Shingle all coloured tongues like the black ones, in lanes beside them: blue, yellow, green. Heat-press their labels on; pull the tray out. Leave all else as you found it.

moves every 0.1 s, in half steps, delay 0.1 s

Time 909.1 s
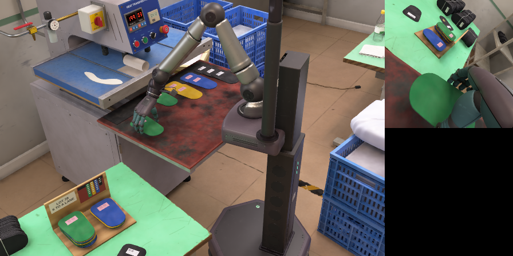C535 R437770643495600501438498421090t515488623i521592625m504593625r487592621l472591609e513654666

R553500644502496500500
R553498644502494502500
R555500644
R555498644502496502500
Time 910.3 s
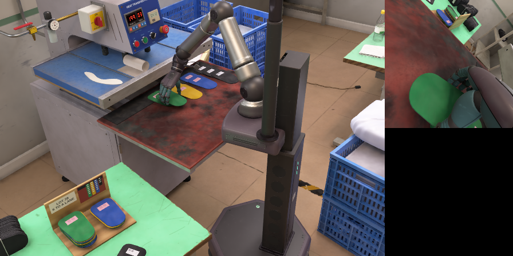C535 R460776707494600502443498418090t515488623i521592625m504593625r487592621l472591609e522662690

R501522504
hold
hold
hold
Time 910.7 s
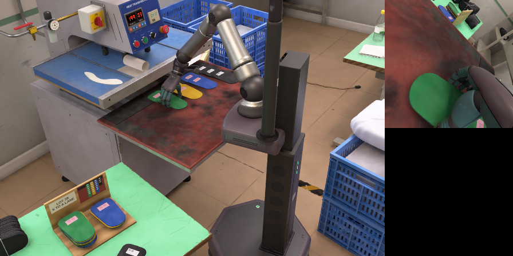C535 R460782709494600503443499418090t515488623i521592625m504593625r487592621l472591609e520666693

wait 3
R500498498
hold
hold
Rt500502501i500499500r500499500
R502498498t501500500i500499500r500499500
Rt500498499i500502500m500502500r500502500l500502499
Rt500496499i500505500m500505500r500505500l500504498
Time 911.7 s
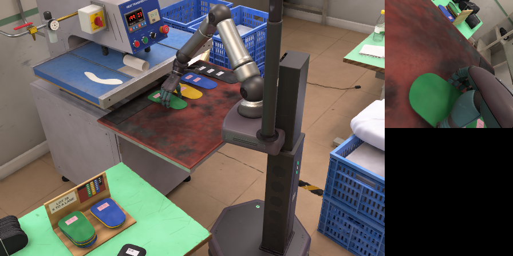C535 R459782709494600503443499418091t515487623i521592625m504593625r487592621l472591609e520666693

Rt500493497i500515498m500514499r500513500l499513494
Rt500492496i500517496m500517497r500516497l500516492
Rt500498498r500515497
Rt500502500
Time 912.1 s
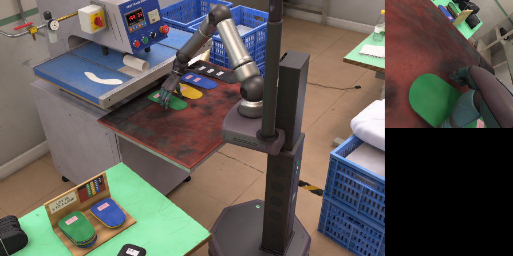C535 R459782709494600503443499418096t515479619i521608623m504609624r487606620l473602603e520666693

Rt500503501l500504498
Rt500501501l499504498
Rt500501501l499504498
Rl499503498
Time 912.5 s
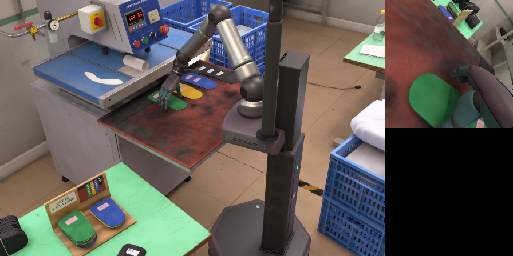C535 R459782709494600503443499418096t515482620i521611621m504612623r487613619l473607601e520666693

hold
hold
R502494500
R504482497
R504464489
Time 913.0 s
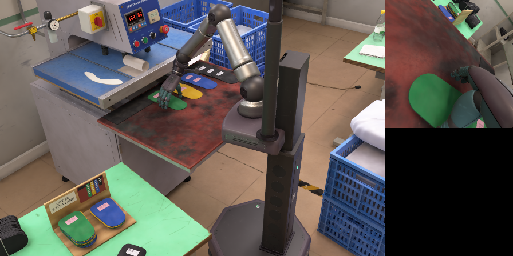C535 R459782709494600503443499418096t515482621i521611621m504612623r487613619l472609599e520665693

R505442473
R495438444
R482450408500502500500
R468470380500504500500
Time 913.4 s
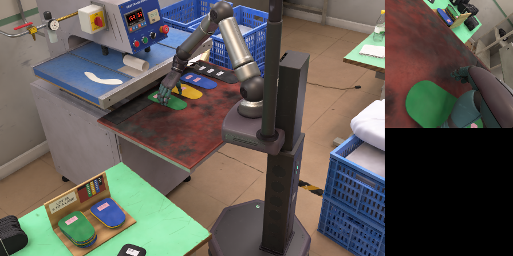C535 R460774706494600503443499418096t515482621i521611621m504612623r487613619l472609599e523661689

R459486363500504498500
R455494358498504498500e483478444
R455498356498504498500
R455500356
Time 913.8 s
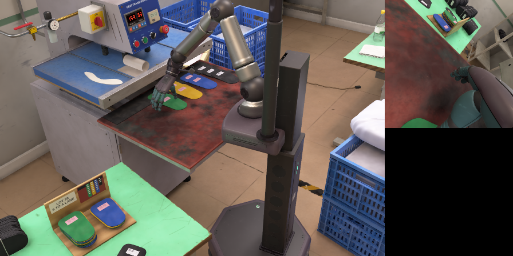C535 R453771686495600503441499419096t515482621i521611621m504612623r487613619l472609599e522655680

R457500356500504500500
R457502358500504500500
R455502358500506498500
R455502358
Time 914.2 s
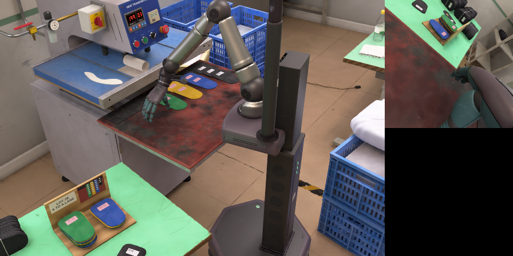C535 R445771663495600503439499421096t515482621i521611621m504612623r487613619l472609599e518653672

R455500358498504500500e460502451
R457500356498504500500
R455500356498504500500
R455500356498504500500
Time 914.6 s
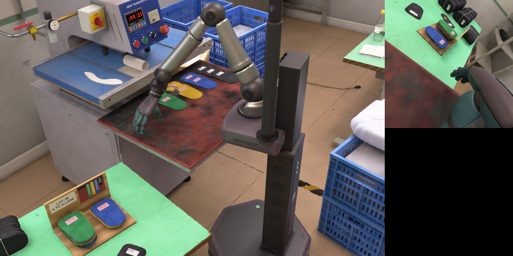C535 R438772640496600502437499422096t515482621i521611621m504612623r487613619l472609599e512653664

R455500358498504500500
R457500358498504500500
R455500358500504500500
R455500358500504500500
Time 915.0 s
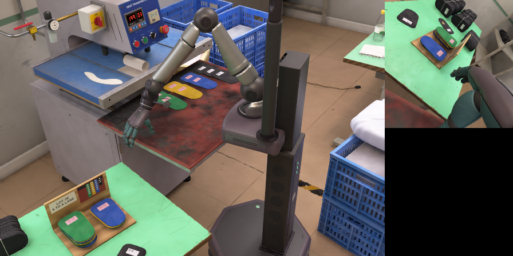C535 R430772617497600501435499424096t515482621i521611621m504612623r487613619l472609599e504655654

R455500358500504500500
R457500358498504498500e468528388
R455500358498504500500
R457500356498506500500
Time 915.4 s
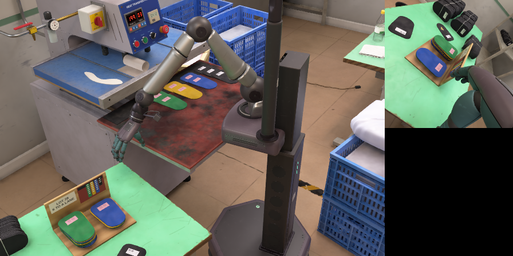C535 R422773594498600501434500425096t515482621i521611621m504612623r487613619l472609599e498659639

R455500356
R459512363498504500500
R461538377500504500500
R469570406500504500500
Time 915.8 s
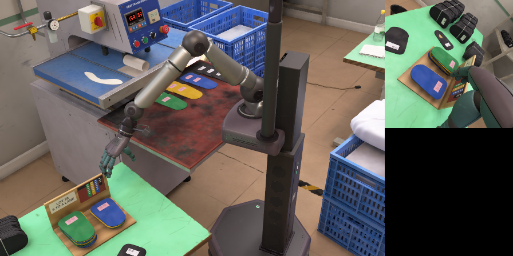C535 R414773571499600501432500427096t515482621i521611621m504612623r487613619l472609599e494665620

R478598441500504500500
R486604472498504500500
R495590493498504500500
R498564500498504500500
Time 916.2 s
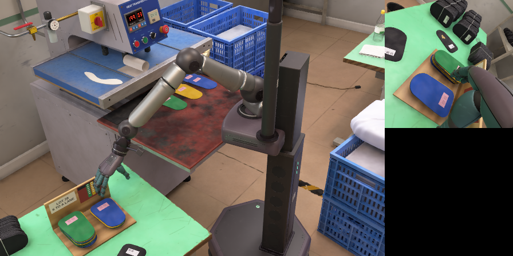C535 R410787559500600501430501428096t515482621i521611621m504612623r487613619l472609599e488677610

hold
hold
R502502502
hold
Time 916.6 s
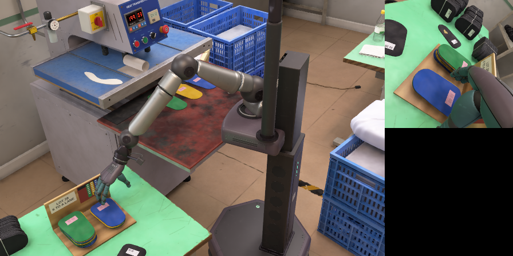C535 R409795558500600500429500430096t515482621i521611621m504612623r487613619l472609599e484683611

hold
hold
hold
R505498503
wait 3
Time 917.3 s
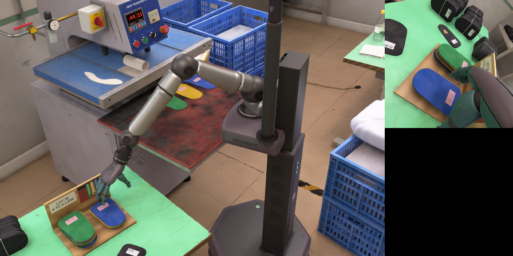C535 R409795559500600500429500430096t515482621i521611621m504612623r487613619l472609599e484683611

hold
R494508491498500500500
R483520477
R469540459498498502500
R460556445498498502500e480584449
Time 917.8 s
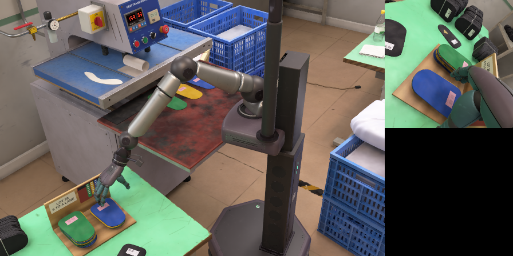C535 R408797557500600499429500430096t515482621i521611621m504612623r487613619l472609599e483684611

R463568448496498503500e479592455
R474570460496498503500e478586470
R486556478
R494538491497498505500
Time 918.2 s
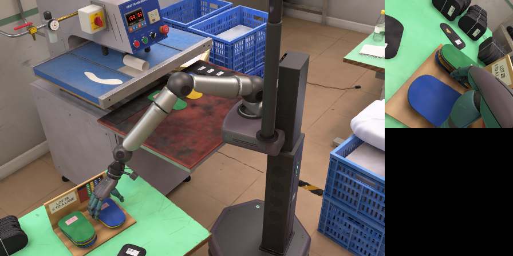C535 R402808549499600498430498429096t515482621i521611621m504612623r487613619l472609599e479697604

R500520498
R502510502498500502500
R502502502
hold
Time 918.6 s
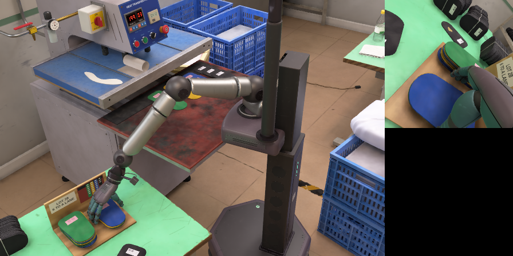C535 R401812548497600497430496428096t515482621i521611621m504612623r487613619l472609599e477702605

hold
Rt500504502i500492504m500493503r501493503l500492505
Rt500513504i500486504m500487503r501487503l500488507
Rt500514503i500487503m500487502r500487502
Rt500512502i500491501m500489500r500488500
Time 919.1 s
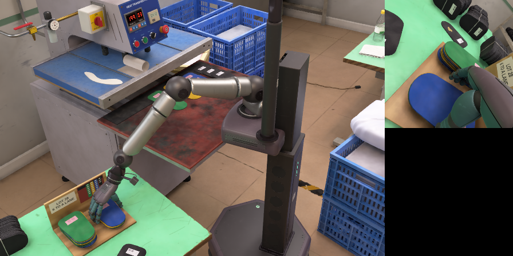C535 R401812548498600497430496428096t515490623i521601625m504603625r488603622l472600604e477702605

Rt500504500i500488500m500488500r500488500l501498501
Rt500492498i500498500m500500501r500495500l501496502
Rt500496499m500502500r500499500
Rt499500500i500502501r500501500
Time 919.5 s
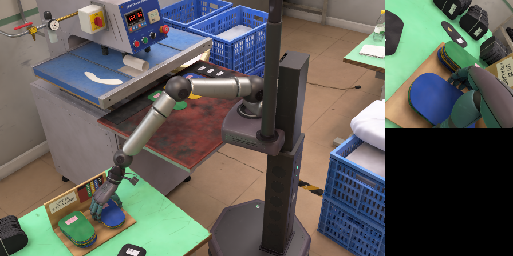C535 R401812548497600497430496428092t515488622i521595625m504596626r488593621l472595607e477702605

R504496501t500503502i500497501m500498500r500499500l500498501
R504490501m500497500
R504478499t500506502i500490500m500490500r500489500l500490502
R504454499t500497499i500503500m500488500r500487500l500489501
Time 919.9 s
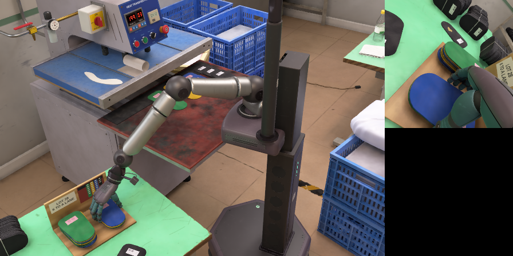C535 R401811548497600497430496428091t515489623i521594626m504596625r488592621l473592608e477702605

R505428497m500493500l500494500
R507396495t500505502i500501500m500503500r500504500l500507499
R509370494t499509503
R511354496m500504500l500505500
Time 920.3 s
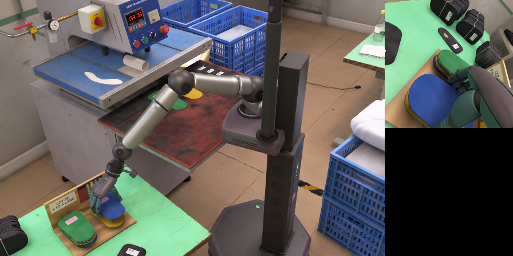C535 R402800548497600497430496428092t516487623i521594626m504592626r487586622l472589609e480695604

R517352503i500498500m500499500r500501500
R528368529502498500500i500497500m500497500l500499500e556408513
R543390561m500496500e553406538
R558428595502496500500l500499500e544410567
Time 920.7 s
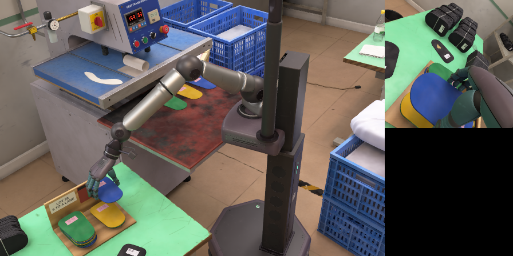C535 R404777549497600498431496428089t515490624i521593626m504594626r487589622l473590609e489680604

R566460617m500498500e532418589
R572484628500496500500e525430603
R573494630502496500500e524440609
R575498632502496500500e527448613
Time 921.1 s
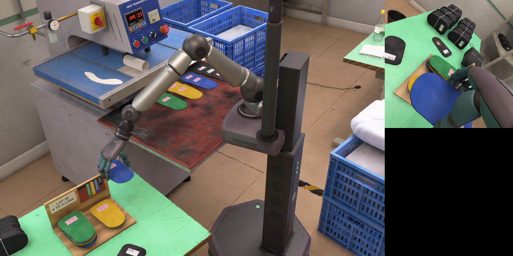C535 R414770567497600498432496427089t515489623i521593626m504593626r487589622l473589609e495666617

R575498632502496500500e529456613
R573498632502496502500e534460611
R573498632e538466609
R573500632502496500500e543470604
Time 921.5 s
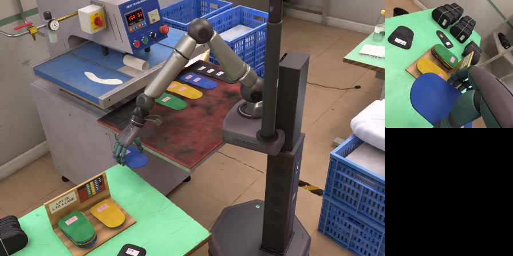C535 R426770588496600499433497426089t515489624i521593626m504593626r487589622l473589609e500658636

R576500634e550474598
R576500634502496500500e554478589
R575498632e561478580
R575500632502496500500e563480569
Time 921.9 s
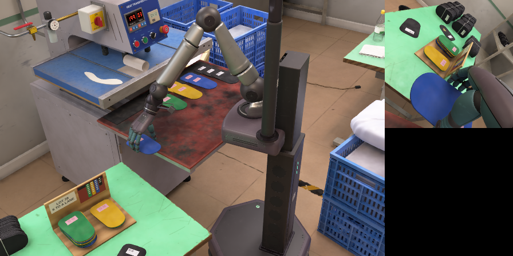C535 R438770610496600500435497424089t515489623i521593626m504593626r487589622l473589609e508653653

R573500632e564482557
R573500632500496500500e564482546
R573498632500496500500
R573498632
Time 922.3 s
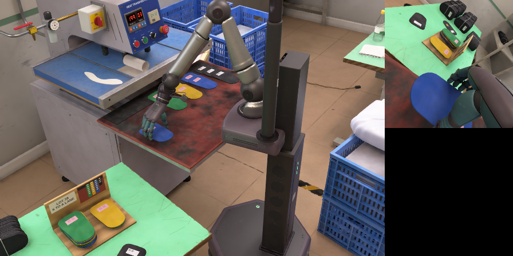C535 R449770631496600500436497423089t515489624i521593626m504593626r487589622l473589609e518650663

R573500632502496502500
R575500632t501504501
R573500632
R575500632502496500500
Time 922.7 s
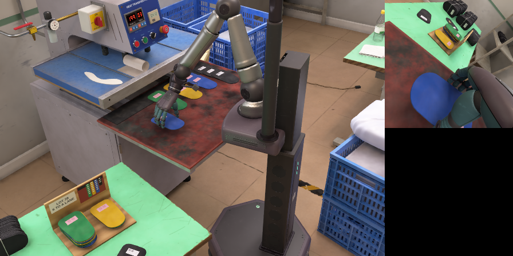C535 R461770652495600501438497422089t515489623i521593626m504593626r487589622l473589609e528648668

R573498632
R573498632502496500500
R573498632
R573500632502496500500e518508531
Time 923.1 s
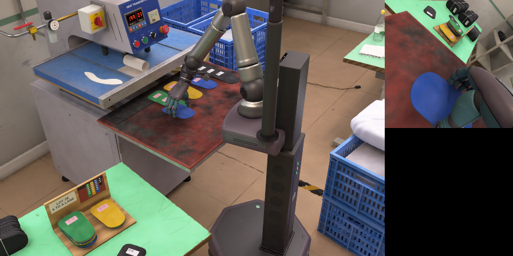C535 R472770673494600501439497421089t516489623i521593626m504593626r487589622l473589609e534648672

R575500632
R575500632502496500500
R573500632
R573500632502498500500
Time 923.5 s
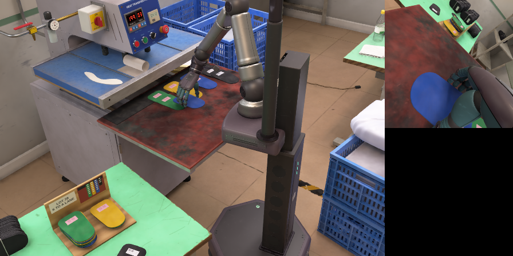C535 R484770694494600502441498419089t516489623i521593626m504593626r487589622l473589609e537650678

R573500632502498500500
R573500632502496500500
R573500630t499504501
R573500630
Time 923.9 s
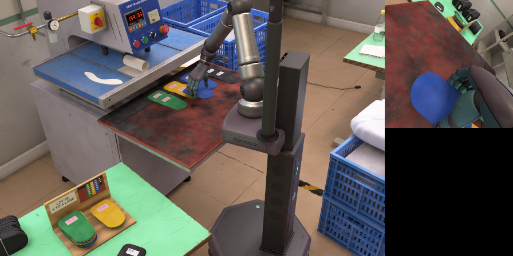C535 R495770716494600502442498419089t516489623i521593626m504593626r487589622l473589609e540654687

R573502630502498500500
R571512629e511554567
R563526622e510562569
R545546595e503564567
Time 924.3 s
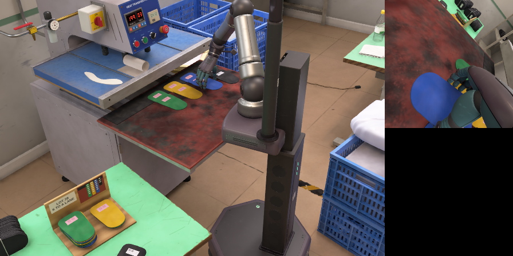C535 R507771737494600502443498418089t515489623i521593626m504593626r487589622l473589609e543661697

R525558564e499560557
R511554533
R503540514
hold
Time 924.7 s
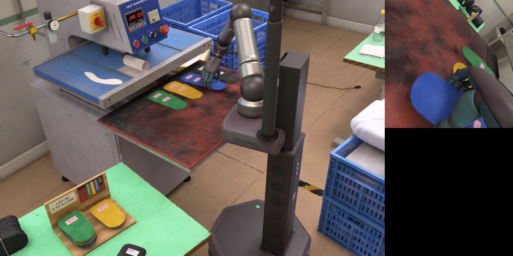C535 R511780748494600502443498418089t515489623i521593626m504593626r487589622l473589609e544671707

R500508500
R500502498
hold
hold
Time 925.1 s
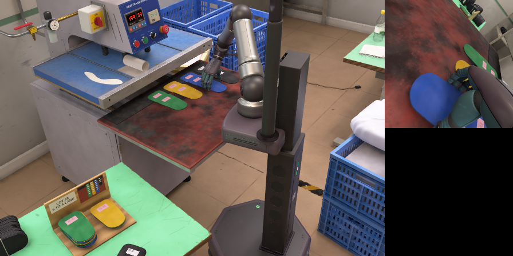C535 R511782748494600503443499418089t515489623i521593626m504594625r487589622l473589609e543673708

hold
hold
R501498496
R499498494
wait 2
